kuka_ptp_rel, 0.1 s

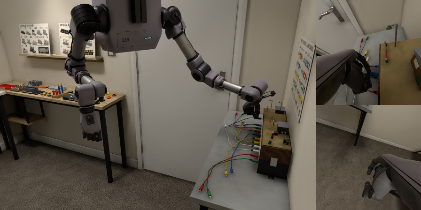R joints -52 1 136 -1 -76 -1, 88 -279 137, -49 -4 -87, 87 1 -49, 10, tips 15 29 108, 22 64 110, 5 43 74, -11 40 66, -27 38 59. L joints 13 26 64 4 -95 144, 389 573 96, 24 4 -97, 86 -48 20, 0, tips 13 -39 108, 21 -53 110, 5 -45 63, -12 -43 56, -28 -40 51. Torso joints 792. Base. Camera 1040 -560 646, -77 53 -35, 58 82 -3

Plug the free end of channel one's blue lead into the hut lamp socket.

R: PTP_REL {A1 0.05, A2 -0.07, A3 -0.01, A4 -0.02, A5 -0.03, A6 -0.05}
R: GRIP(10.6)
L: PTP_REL {A1 0.60, A2 -0.08, A3 -0.77, A4 -0.22, A5 0.23, A6 -0.20}
L: GRIP(0.1)
L: SET_thumb({thumb_x -0.1, thumb_y -1.1, thumb_z -1.0})
